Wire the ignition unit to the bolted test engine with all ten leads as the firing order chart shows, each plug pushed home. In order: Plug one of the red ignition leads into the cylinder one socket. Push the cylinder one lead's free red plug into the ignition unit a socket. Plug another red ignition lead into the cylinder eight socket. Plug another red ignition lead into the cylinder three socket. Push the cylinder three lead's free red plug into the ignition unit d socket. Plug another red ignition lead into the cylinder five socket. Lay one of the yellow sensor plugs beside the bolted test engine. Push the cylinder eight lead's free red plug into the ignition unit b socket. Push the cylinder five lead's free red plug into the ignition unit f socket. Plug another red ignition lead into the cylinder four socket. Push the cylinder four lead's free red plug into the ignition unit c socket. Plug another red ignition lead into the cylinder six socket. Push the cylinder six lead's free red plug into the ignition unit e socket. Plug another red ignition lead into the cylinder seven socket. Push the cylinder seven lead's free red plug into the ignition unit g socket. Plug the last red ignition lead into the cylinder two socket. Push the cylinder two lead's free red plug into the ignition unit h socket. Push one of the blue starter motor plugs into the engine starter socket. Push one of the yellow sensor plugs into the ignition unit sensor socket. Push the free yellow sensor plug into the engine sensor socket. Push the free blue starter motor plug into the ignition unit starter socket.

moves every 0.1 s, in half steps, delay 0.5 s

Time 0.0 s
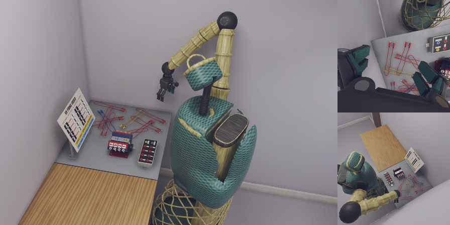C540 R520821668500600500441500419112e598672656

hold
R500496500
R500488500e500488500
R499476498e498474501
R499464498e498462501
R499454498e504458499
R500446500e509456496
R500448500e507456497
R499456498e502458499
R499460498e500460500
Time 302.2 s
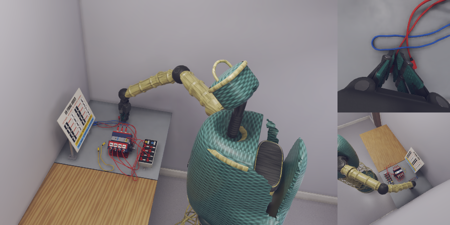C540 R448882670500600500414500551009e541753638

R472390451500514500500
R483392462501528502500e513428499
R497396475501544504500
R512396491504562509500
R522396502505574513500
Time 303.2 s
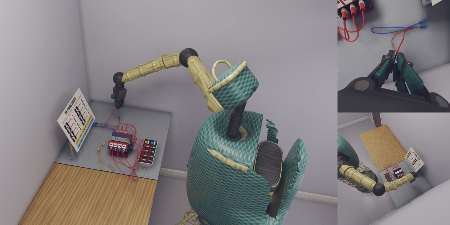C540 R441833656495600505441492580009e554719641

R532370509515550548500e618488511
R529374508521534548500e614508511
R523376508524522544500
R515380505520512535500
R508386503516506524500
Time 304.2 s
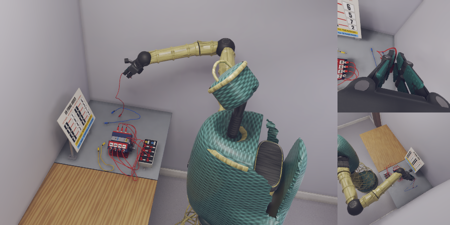C540 R456768661450574545541474588009e604708645

hold
hold
hold
hold
hold
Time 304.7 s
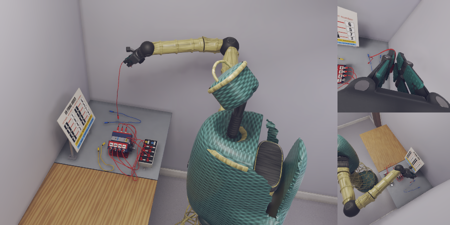C540 R456751661448571548542472586009e606704644

hold
R499500496
hold
hold
hold
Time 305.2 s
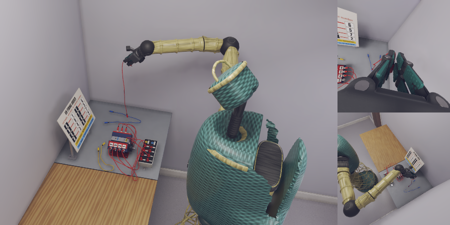C540 R456751661448571548542472586009e606704644

hold
hold
hold
hold
hold
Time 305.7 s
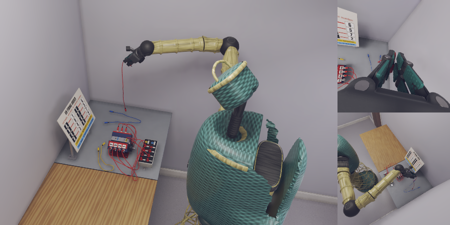C540 R456752661448571548542472586009e606704644

hold
hold
hold
hold
hold
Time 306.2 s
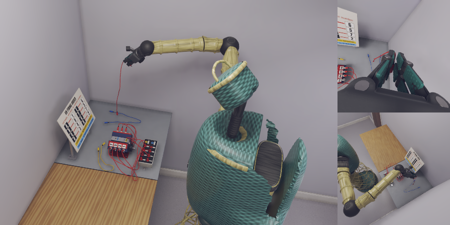C540 R456751661448571548542472586009e606704644

hold
hold
hold
hold
hold
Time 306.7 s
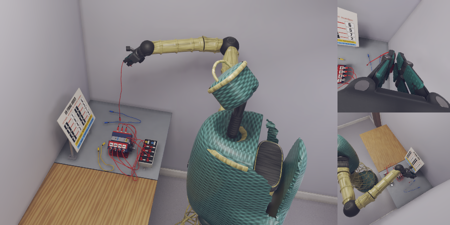C540 R456751661448571548542472586009e606704644

hold
hold
hold
hold
hold
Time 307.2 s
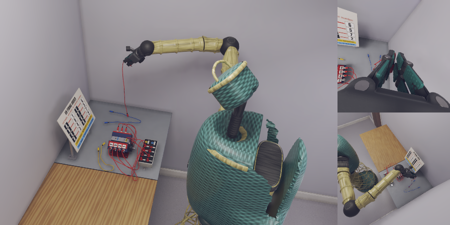C540 R456751661448571548542472586009e606704644

hold
hold
hold
hold
hold
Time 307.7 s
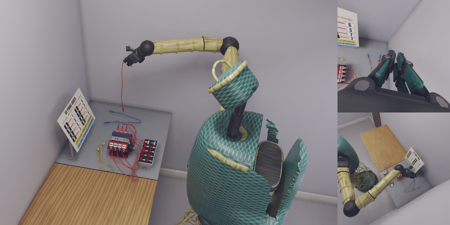C540 R456751661448571548542472586009e606704644

hold
hold
hold
hold
hold
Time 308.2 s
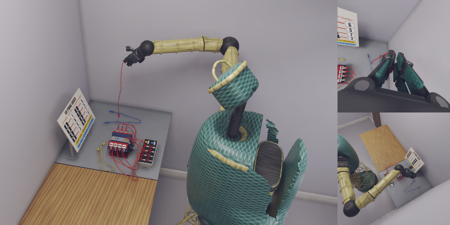C540 R456751661448571548542472586009e606704644

hold
hold
hold
hold
hold
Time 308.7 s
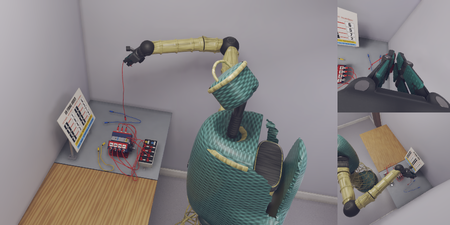C540 R456751661448571548542472586009e606704644

hold
hold
hold
hold
hold
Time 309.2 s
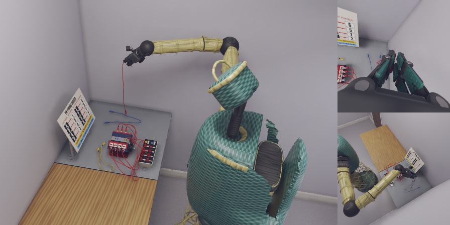C540 R456751661448571548542472586009e606704644

hold
hold
hold
hold
hold
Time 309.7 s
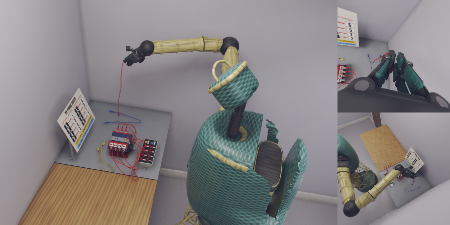C540 R456751661448571548542472586009e606704644

hold
hold
hold
hold
hold
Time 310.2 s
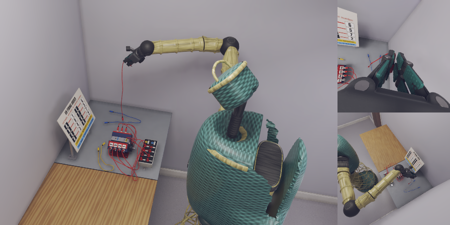C540 R456751661448571548542472586009e606704644

hold
hold
hold
hold
hold
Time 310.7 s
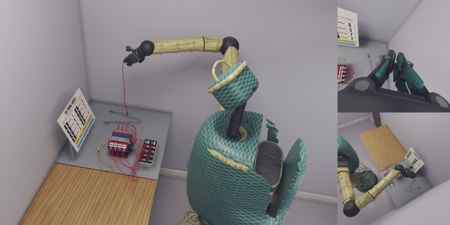C540 R456751661448571548542472586009e606704644

hold
hold
R501498497
R503498497498502501500
R507498497498504501500
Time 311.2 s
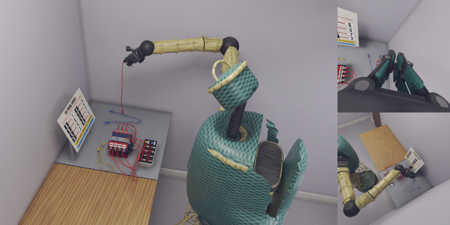C540 R456751661448571548542472586009e606704644

R512498497496508501500
R518498497496512500500
R525496497493516498500
R533496496491520499500
R538498493490524502500
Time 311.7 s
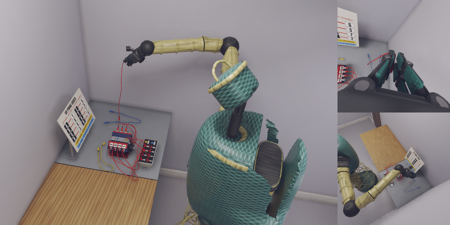C540 R456751661448571548543473586009e606705644

R545504493488530503500
R548510492487536501500
R550516491487542501500
R549520489488546503500
R549528487491550504500
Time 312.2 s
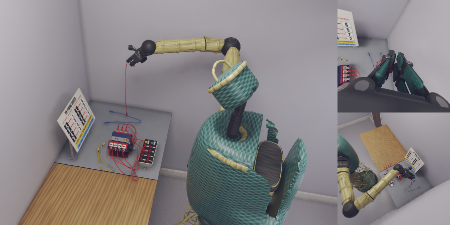C540 R463751660455574550555478581009e609706644

R546534486491552504500
R541542484493552505500
R535548484495550504500
R527552481500546504500
R519556477502542506500
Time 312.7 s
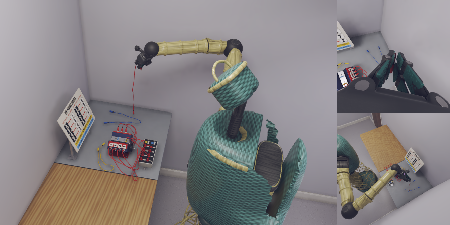C540 R476755658471578556581488558009e611707644

R509560473502536506500e452492499
R500566468501530504500e444492499
R486576460503522503500e429486496
R475584452505516502500e413486493
R465594445504510500500
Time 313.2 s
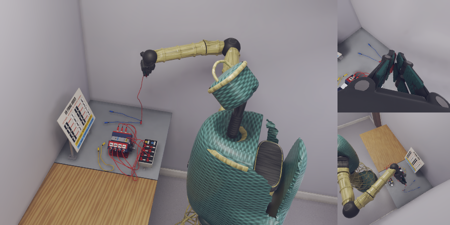C540 R486767654493579561598495517009e605705644

R457600442504506500500
R456604442504504500500
R455604440503504503500
R456604444503504503500
R457606446503504501500
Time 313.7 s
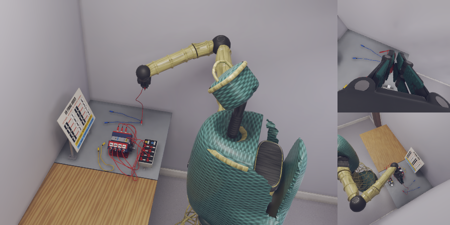C540 R483788644505576564600498494009e584702643

R461608451504504500500
R466608458505504502500
R474602467503504503500
R483592474
R491570482
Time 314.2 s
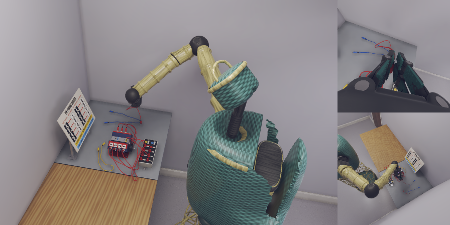C540 R471816629508573568599499489009e551707636

R495550487500500500500
R497530493
R498516494
R500504496
R501500497
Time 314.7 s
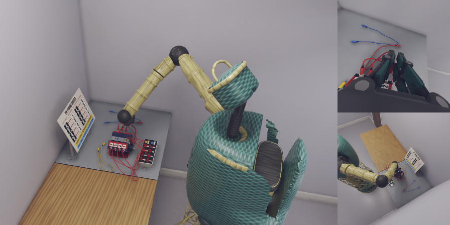C540 R463844620510571570599500485009e529721630

hold
hold
hold
R502502499
R504504499
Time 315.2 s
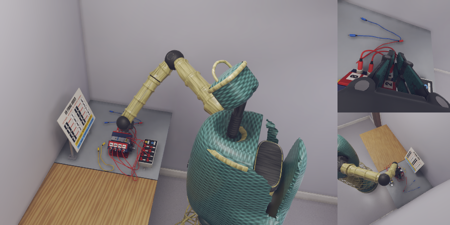C540 R463850618510571570599500485009e527724629

R504506499
R502506499
R500506496
R499506492
R499506492
R499506492
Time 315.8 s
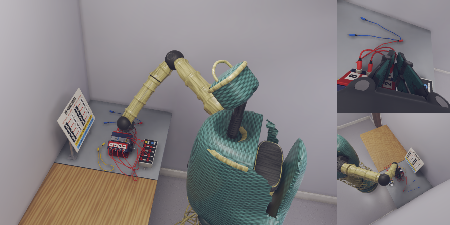C540 R463851619510571570599500485009e527724629

R499508492
R498510490
R499510487
R499512487
R499512487
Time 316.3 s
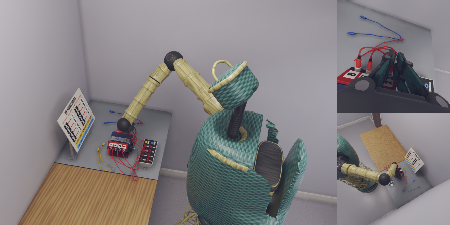C540 R463852617510571570599500485009e525726628

R499512487
R499500498500500500500
R500500500
hold
hold
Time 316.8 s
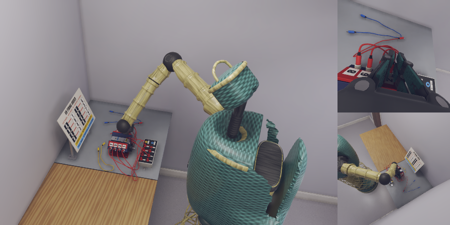C540 R463853616510570571599500485009e524727627

hold
hold
R499500498498498501510
R499500498498498501507
hold
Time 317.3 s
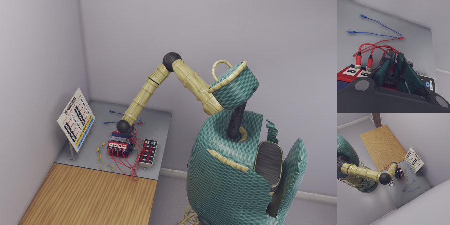C540 R463854616511570571599500485009e524727627

hold
hold
hold
hold
hold
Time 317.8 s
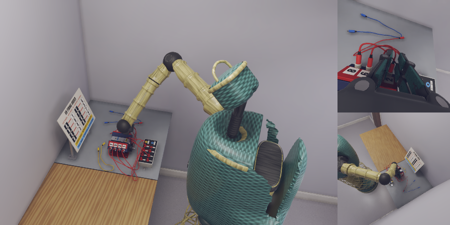C540 R463854616510571570599500486016e524727627

R501498502
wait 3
R500496496
R499488492
R498474490498500501500
R500458496496500500500
R504444511485498500500
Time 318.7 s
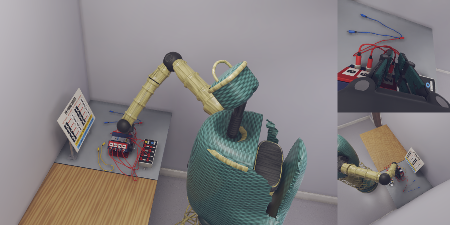C540 R463853616510571570599500486016e524726627

R507438528470492499500
R512440547457484495500
R514448561451476491506
R512464564454462486500
R512478562459448484510
